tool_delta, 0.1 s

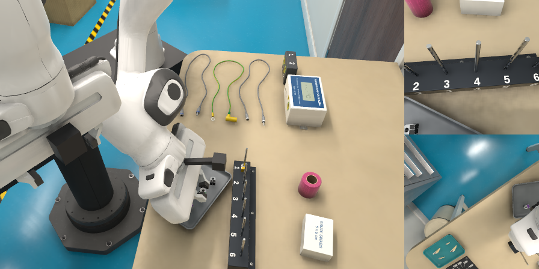R -193 380 292, 0 100 0, 67 0 74, 80. L 1 624 393, 60 79 -11, -18 1 -98, 17. Camera 725, 0 75 66, 100 0 0

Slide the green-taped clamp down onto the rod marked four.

R500500500 L546505508502500496483
